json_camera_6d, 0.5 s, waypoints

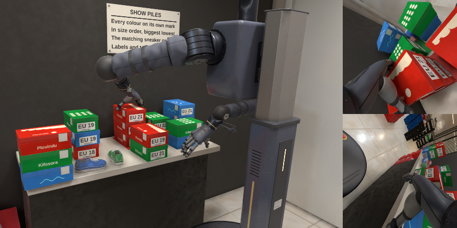R 123 181 1335, -23 80 55, -76 21 -62, 96, tips 15 -25 115, 21 119 116, 4 120 117, -13 120 113, -27 112 96. L -224 -23 1469, -33 81 49, -80 2 -59, 96, tips 15 23 117, 21 -117 117, 4 -115 120, -12 -114 118, -27 -107 101. Base. Camera 508, 4 -97 -23
{"right": {"position": [0.123, 0.181, 1.335], "rotation": [0.610, 0.563, -0.557, -0.758, 0.210, -0.618], "gripper": 0.096, "thumb": [0.015, -0.025, 0.115], "index": [0.021, 0.119, 0.116], "middle": [0.004, 0.120, 0.117], "ring": [-0.013, 0.120, 0.113], "little": [-0.027, 0.112, 0.096]}, "left": {"position": [-0.224, -0.023, 1.469], "rotation": [0.491, 0.588, -0.643, -0.805, 0.023, -0.593], "gripper": 0.096, "thumb": [0.015, 0.023, 0.117], "index": [0.021, -0.117, 0.117], "middle": [0.004, -0.115, 0.120], "ring": [-0.012, -0.114, 0.118], "little": [-0.027, -0.107, 0.101]}, "base": [0.000, 0.000, 0.000]}

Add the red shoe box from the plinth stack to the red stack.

{"right": {"position": [0.122, 0.181, 1.334], "rotation": [0.610, 0.563, -0.557, -0.758, 0.210, -0.618], "gripper": 0.095, "thumb": [0.015, -0.025, 0.115], "index": [0.021, 0.119, 0.116], "middle": [0.004, 0.120, 0.117], "ring": [-0.013, 0.120, 0.113], "little": [-0.028, 0.115, 0.094]}, "left": {"position": [-0.226, -0.046, 1.459], "rotation": [0.506, 0.593, -0.627, -0.792, 0.031, -0.610], "gripper": 0.096, "thumb": [0.014, 0.026, 0.115], "index": [0.021, -0.119, 0.116], "middle": [0.004, -0.119, 0.118], "ring": [-0.012, -0.120, 0.114], "little": [-0.028, -0.116, 0.093]}, "base": [0.000, 0.000, 0.000]}
